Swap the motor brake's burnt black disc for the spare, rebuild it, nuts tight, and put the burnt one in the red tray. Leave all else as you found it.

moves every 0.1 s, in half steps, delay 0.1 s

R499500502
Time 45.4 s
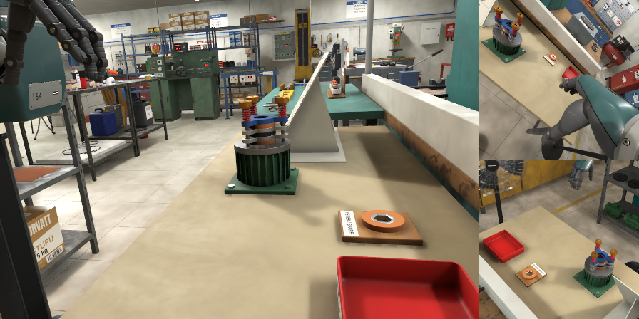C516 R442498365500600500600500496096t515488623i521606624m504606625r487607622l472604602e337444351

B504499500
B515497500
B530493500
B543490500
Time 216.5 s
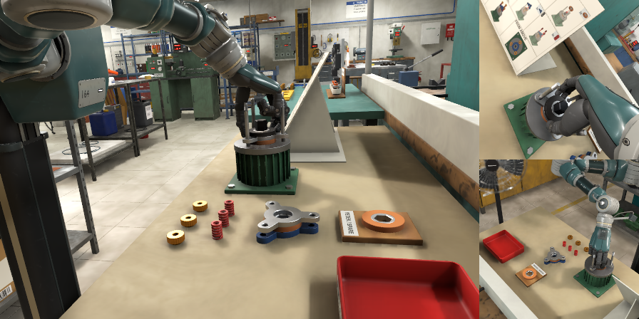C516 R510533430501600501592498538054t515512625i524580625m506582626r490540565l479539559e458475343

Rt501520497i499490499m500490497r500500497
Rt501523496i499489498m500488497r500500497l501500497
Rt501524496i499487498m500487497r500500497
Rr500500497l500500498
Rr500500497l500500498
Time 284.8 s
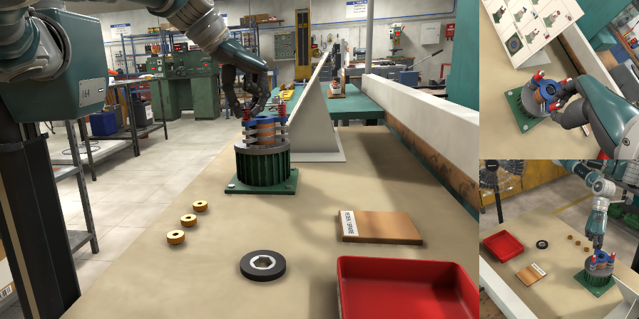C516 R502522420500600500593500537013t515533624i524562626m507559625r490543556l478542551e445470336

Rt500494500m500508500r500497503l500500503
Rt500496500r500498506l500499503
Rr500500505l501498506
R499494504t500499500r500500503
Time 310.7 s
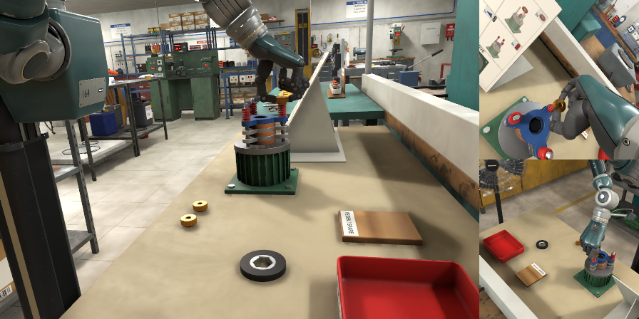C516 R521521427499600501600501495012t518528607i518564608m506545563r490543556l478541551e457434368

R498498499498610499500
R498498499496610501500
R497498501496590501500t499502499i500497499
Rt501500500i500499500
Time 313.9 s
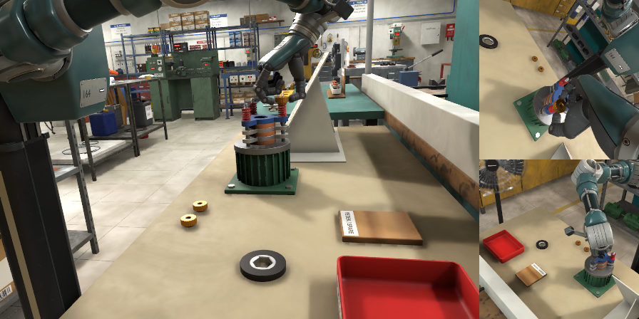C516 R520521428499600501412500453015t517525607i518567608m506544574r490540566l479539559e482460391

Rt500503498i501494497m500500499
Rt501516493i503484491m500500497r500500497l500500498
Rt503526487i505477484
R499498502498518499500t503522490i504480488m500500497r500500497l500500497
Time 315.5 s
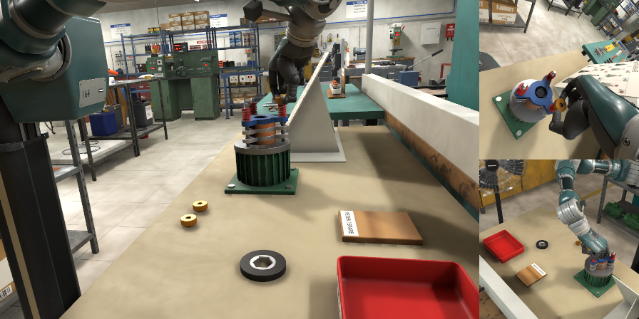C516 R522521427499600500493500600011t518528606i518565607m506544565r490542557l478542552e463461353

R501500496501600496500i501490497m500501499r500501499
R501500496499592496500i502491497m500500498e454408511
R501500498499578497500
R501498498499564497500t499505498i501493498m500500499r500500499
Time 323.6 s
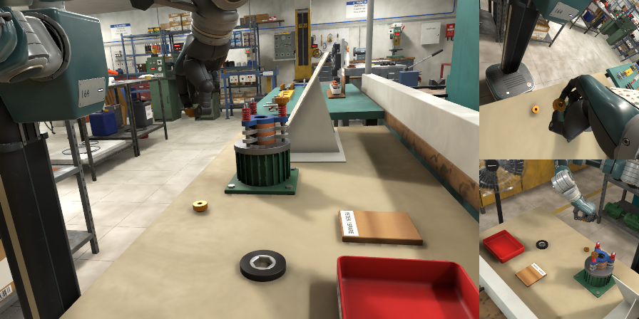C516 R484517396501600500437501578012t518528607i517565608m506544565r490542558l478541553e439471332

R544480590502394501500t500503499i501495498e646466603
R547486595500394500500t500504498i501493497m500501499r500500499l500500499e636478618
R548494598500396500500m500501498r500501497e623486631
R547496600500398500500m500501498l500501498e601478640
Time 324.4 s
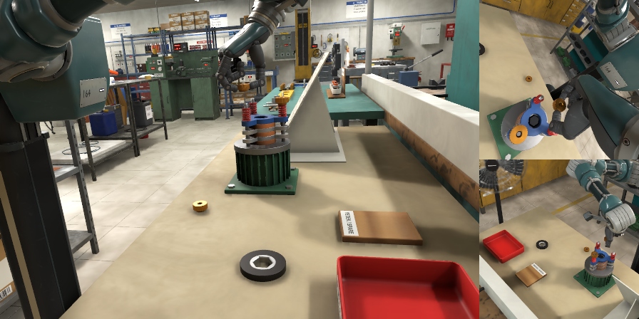C516 R502514433499600501412499452011t518528607i517565608m506545563r490543557l478542552e478459379

R521498543499452497500m500500501e505474570
R509498518499480497500t500501499i501496498m500500502r500499501l501499501e503492529
Rm500499503r500499502l501499502e501500504
Rt499500499m500499503r500499503l501499503
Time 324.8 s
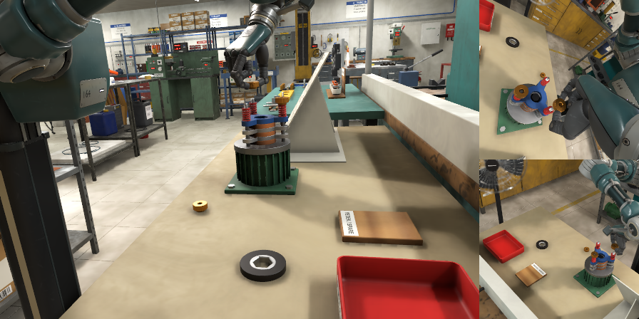C516 R507514440500600500430500429012t518528607i518565608m506544565r490542558l478541552e480453395

Rt499501499
Rt500503499i501495498l500500501
Rt500505498i501493497m500501499r500501499l500500499
Rt500506498i501492497m500501498r500501498l500501498
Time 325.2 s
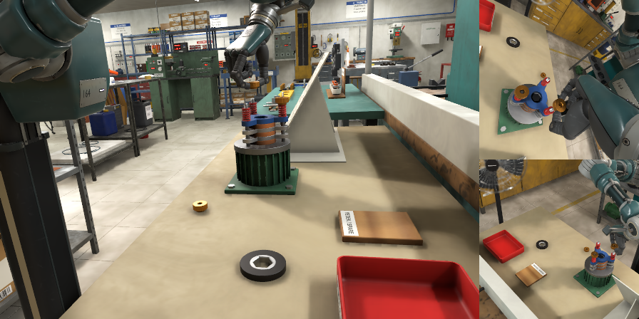C516 R506514440500600500430500429011t518527607i518564608m506544567r490542560l478540554e480453395

R496508505t500505498i501493497m500500497r500501497
R494520506t500504498i501494497m500500497l500501498
R491526507i501495498
R494518504t500503498
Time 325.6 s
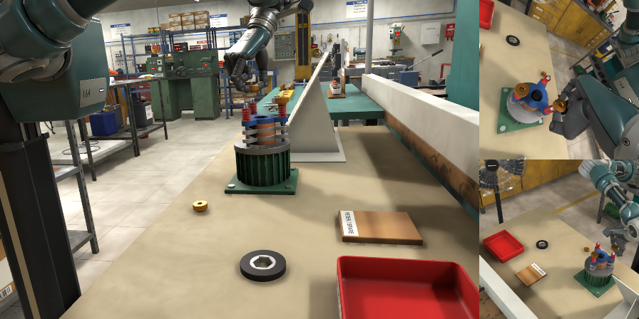C516 R506517441500600500430500429011t518528607i518564608m506544563r490543557l478542552e481455395

Rt500502499i501495498
Rm500500501l501500501
Rm500500502r500500501
Ri500496498l500499501
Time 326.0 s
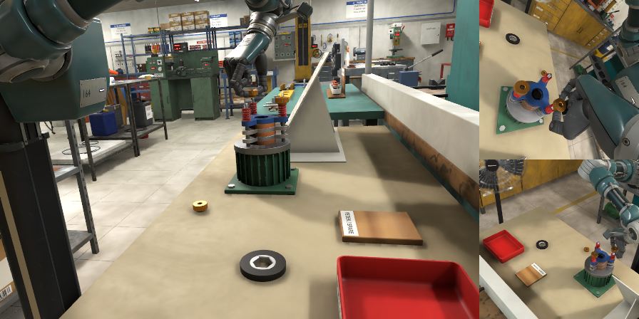C516 R506518441500600500430500429011t518528607i518565608m506544564r490543557l479542552e481455395

Rt499501499m500500502r500499502l500499501
R497506501l500499501
R497516501t499502499i501495498
R497518501t500503499i501494498r499500500
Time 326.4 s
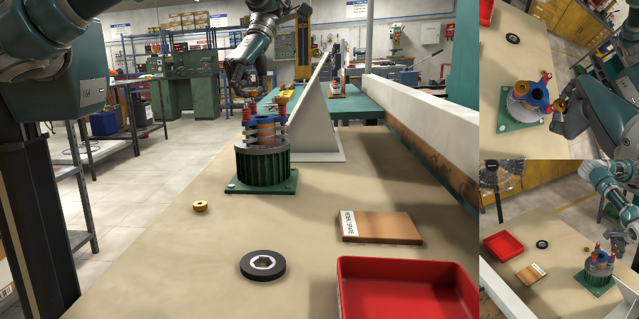C516 R506520441500600500430500429012t517528607i517565608m506544566r490542559l478540553e481456394

R497510503t500504498m500500498r499501498l500501499
R497502503l500501498
Rm500500498r500501498
Rt500503499
R499500502500524500500e500500500
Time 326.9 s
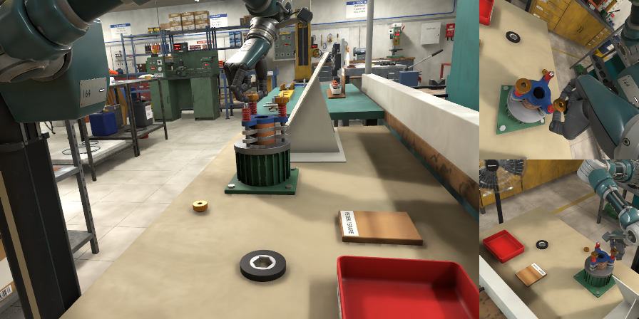C516 R506521441500600500430500429011t518528607i518564608m506544564r490543557l478541551e481457394

R502498501500566500500i501495498
R504498499500600500500e498510470
R504498499500612500500t500502499r500500501l501500501
R504498499501614498500m500500501e485500442
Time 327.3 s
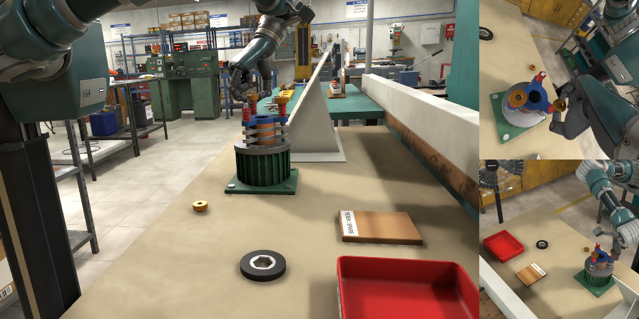C516 R506521441500600500408500462011t517528607i518565608m506544564r490543556l478541551e481458392

R503500499501614498500e482514424
R503500499500614500500e476534405
R503500499500614500500e469546396
R503500497501614498500
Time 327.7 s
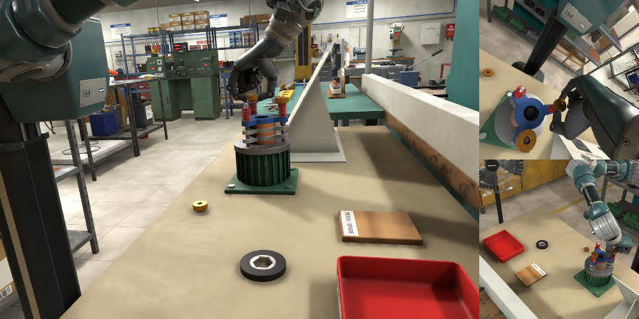C516 R507521441500600500413500549012t517528607i518565608m506544565r490543558l479541552e476463371

R501500496501614498500e445496410
R501500496501614498500t500503499i501494498m500500499r500500499
R501500496501614498500t500503498i501493497l500500499e433456438
R501498496501608498500
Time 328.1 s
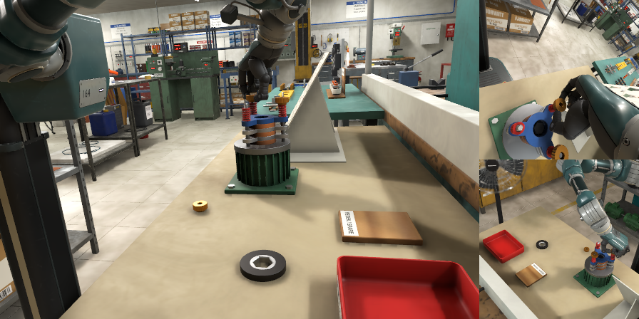C516 R507521441499600499466501594012t517528607i518565608m506544564r490543557l479541552e468461358

R501498496501602496500m500501499r500501499e441416487
R501498498499592496500t501504498
R498496499499570497500i501492497
R497496501501552498500e467412552
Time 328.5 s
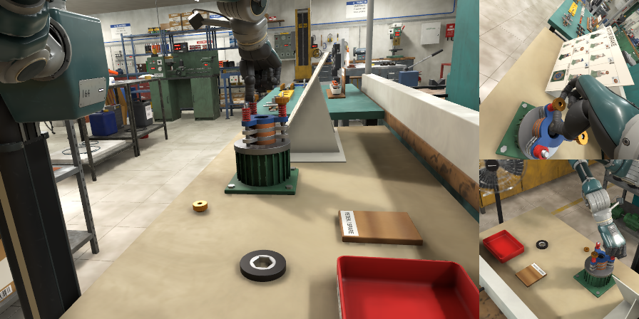C516 R508521440499600500544501590011t517528606i518564608m506545563r490543556l478541551e454440358

R497496501501542498500i501493497
R498496499499540497500t500503499i501494498e473424569
R498496499498540499500i501495498e483450549
R497496501498542499500t500502499m500499501e489472530
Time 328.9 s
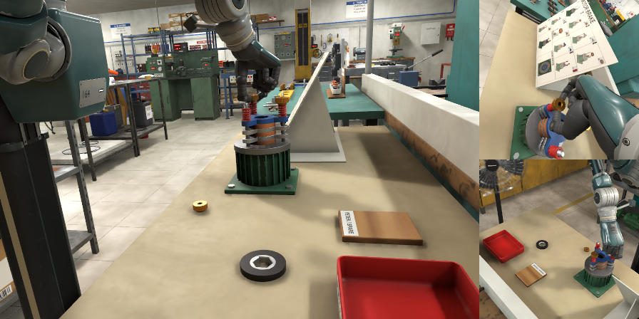C516 R507521439500600500569500572011t518528607i518564608m506545563r490543556l478541551e449425370

R497498501500546500500t500501499i501496499m500499502r500499501l500500501e495482526
R497498503500548500500t499500499i500497499m500499503r500499502l501499502e500490519
R497498503500548500500m500499503r500499503l501499503e509504505
R497498503500550500500t500500499i500498499m500499504r500499503l501499503e517516493
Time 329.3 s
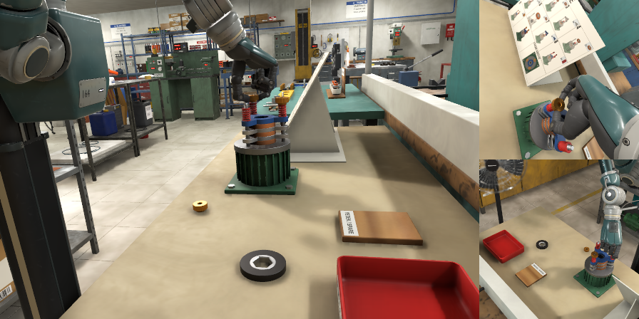C516 R507521439500600500588500547012t517527607i518564608m506544566r490542558l479541553e449423374

R497498503500570500500r500499503e536528496
R497498503500594500500t501502498i500497498e554540510
R496498505498610499500t502504498i501496498m500501500r499500500e557524550
R496498505498614499500i501496498m500501498r500501498l500500499
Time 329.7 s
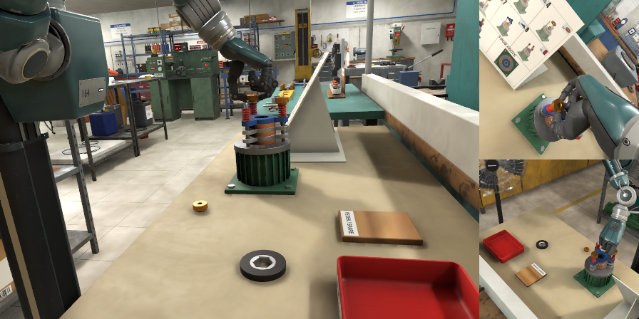C516 R507521439500600501600501494012t516527607i518563608m506543569r490541561l479540555e457429377

R497498508498614499500t502505498m500500497r500500497l500500498e546506593
R499500508500610500500t501504498m500500498r500500498e561542560
R500500506499574502500t501502499i500498499m500500501r499500500l501500500e553550525
R501500503499526502500t501499500i500499500m500500502r500500502l500500501
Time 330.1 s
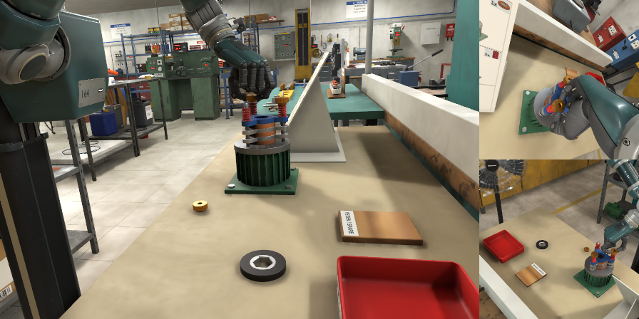C516 R506521439501600501567500426011t515527607i518564608m506544566r490541559l479540553e467434389

R501500503499468502500t501498500i500501500
R502500501499420502500t501498500i500502500r500500501l500500501
R501500498499394502500t501497499i500502499e469516402
R499500497500388500500t500495499i499505499
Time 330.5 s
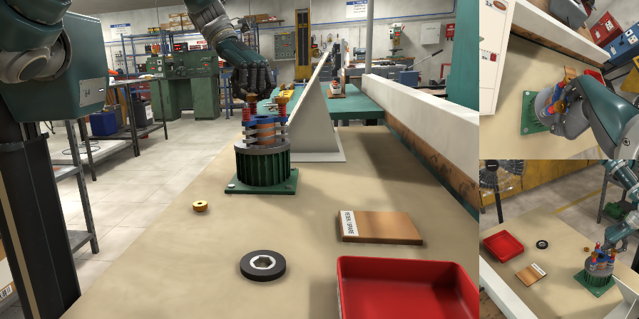C516 R507521440500600500587500450015t516524608i518565608m506544568r490541561l478540555e465436377

R500502500500386500500t500495499i499506500m500500503r500500502l500500502e460536390
R499502502499388502500t500498499m500500505l501499503
R499502504500398500500t501501500r500500502
R499500504502410501500t501502500m500500503r500500502l501499502e473540438
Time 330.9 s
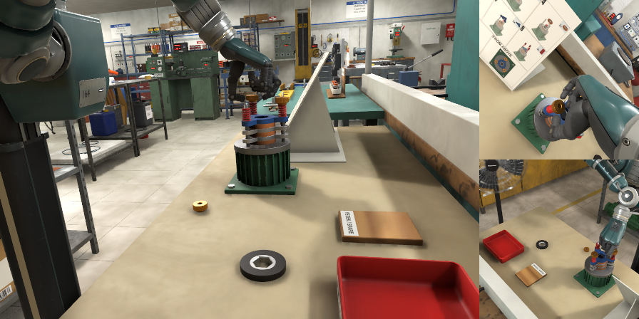C516 R507521439500600499597501526022t516520607i517571607m506544572r490541562l479539557e458444358

R499500504502418501500r500500502l500500502
R501500504502422501500t500501500e495552460
R501500504502426501500r500499501e508584458
R499500504502426501500r500499501e521610465
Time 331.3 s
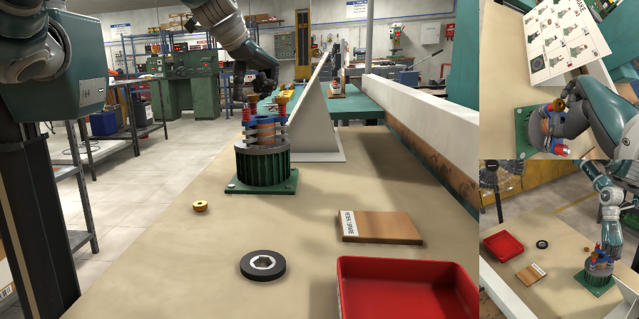C516 R508521440500600499566501575021t517522607i517572607m506544574r490541565l478539559e457455349

R497502503502418501500e529620478
R496502505502410501500r500500501e538614501
R498502506502402501500
R498500506500394500500
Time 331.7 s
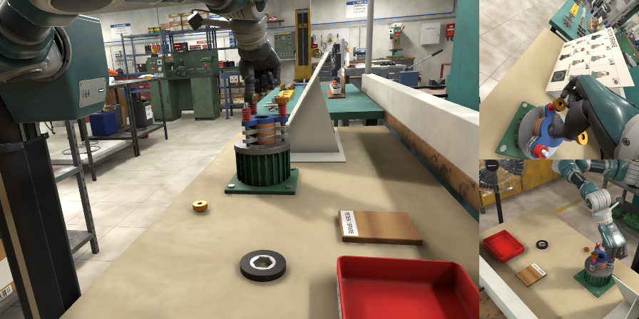C516 R507521440500600500513500599020t517522607i517572607m506544574r490540566l478539559e464476349

R495500507500390500500
R495500507499388502500
R496500505499386502500e560510589
R496498505500386500500e554490593
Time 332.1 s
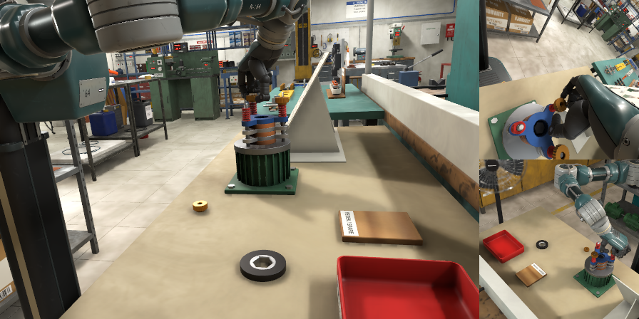C516 R507521440500600500448500585020t517522607i517572607m506544574r490541566l478539559e473482359

R494498504500388500500
R494498504498388499500e536470589
R495500502497386497500e525436585
R496496501497386497500e512406581
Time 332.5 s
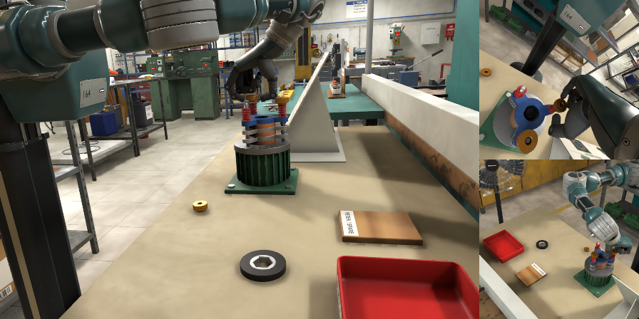C516 R507521441499600502401499511020t517522607i517572607m506544574r490541566l478539559e483476381

R496496499499388497500t501505499i501495500e502414571
R499496497498388499500e496432558
R499498497498412499500t500504500i500495500e495454538
R498498499498454499500t500502500i500497500
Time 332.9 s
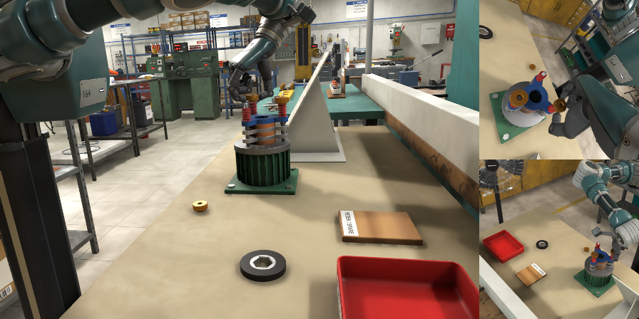C516 R506521440499600501422500437014t517526606i518567607m506544574r490541566l478539559e482461392

Rt500498500i500499500
Rt501509496i502489495m500500499r500500499l500500499
Rt502521490i504480488m500500497r500500497l501500497
R499500504498524499500t503526487i505476484
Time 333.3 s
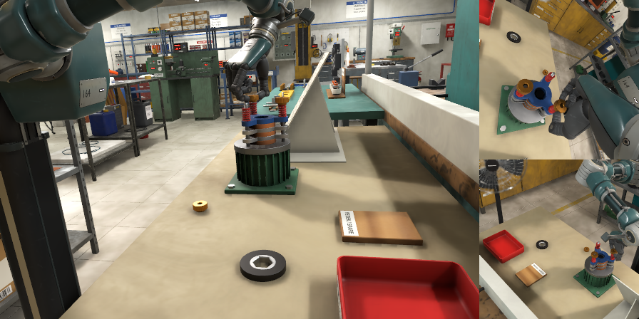C516 R506521440500600500430500429012t517527606i518565607m506544574r490541566l478539559e482460393

R499500504498566499500t502522490i504480488m500500497r500500497l501501497e500510487
R499498504501598498500t502520491i502480489m500500497r500500497
R499498504501610498500t502517493i503483492m500500497l500500498e492506457
R501500504500612500500t502514494i503485493m500500497r500500497l500500498
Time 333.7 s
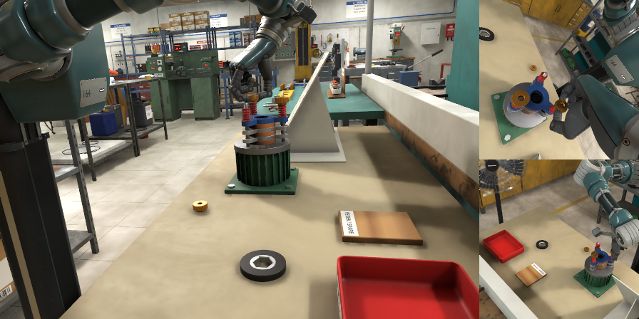C516 R506521440500600500404500471009t517529606i519563607m506544569r490540561l479540555e481462387

R501500504500612500500t502511496i502488495m500500497l500500498e478496435
R503502503500610500500t500507497i501491496m500500497r500501497l500501498
R502502501500610500500t500505498i499493497m500500497r500501497l500501498e468522410
R504502501500610500500t500503498i500494498l500501498e459532401
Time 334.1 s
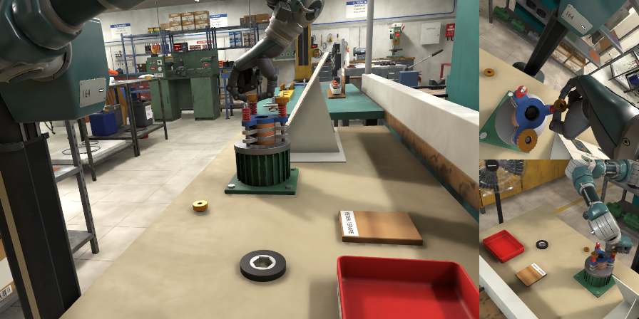C516 R507521440500600500412500548010t518529606i518565607m506544565r490541558l479541553e476463372

R504502499501612498500t499502499i501495499m500501498r500501498
R504502499499612497500t499501499l500501499e439482421
R503502499499612497500t499502499i501493498r499502499
R503502499501608498500t499503499e438446455
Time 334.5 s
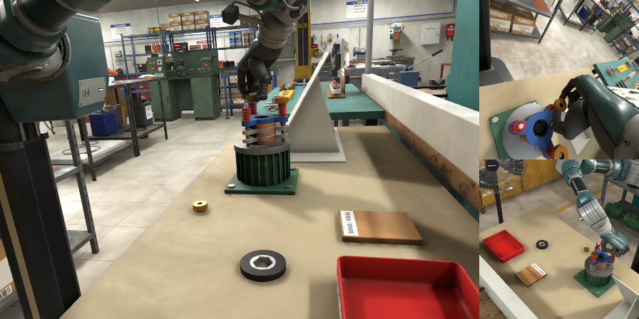C516 R507521440500600500473500596011t519529606i518565608m506545563r490542556l478542551e465461355

R503500497501602498500t499504498i501492497
R503500497499592497500e449406507
R503500499499574497500
R503500499499558497500i501493498e466400554
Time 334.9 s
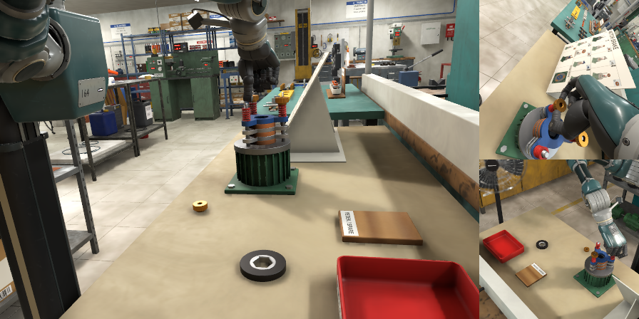C516 R507521440499600500541500591011t519528606i518565607m506545563r490543556l478542551e455443356

R503500499498552499500
R503498497498550499500e470404585
R501498496496548499500e477436564
R501500496496544499500t498504498i501495498e488464540
